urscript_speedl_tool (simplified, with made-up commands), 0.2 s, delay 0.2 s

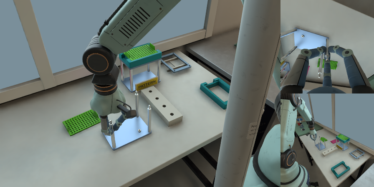R -96 533 490, 0 100 1, -95 0 -30, 6, tips 0 -11 146, 10 6 146, -9 5 146. Base. Camera 634, -1 64 77, 100 2 0

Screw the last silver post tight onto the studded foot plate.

speedl(in_tool([0.003, 0.004, 0.000, 0.01, 0.00, 2.14]), a=5)
rq_move(255)
set_thumb([0.000, 0.000, 0.000])
set_index([0.000, 0.000, 0.000])
set_middle([0.000, 0.000, 0.000])
set_base([0.000, 0.000, 0.00])
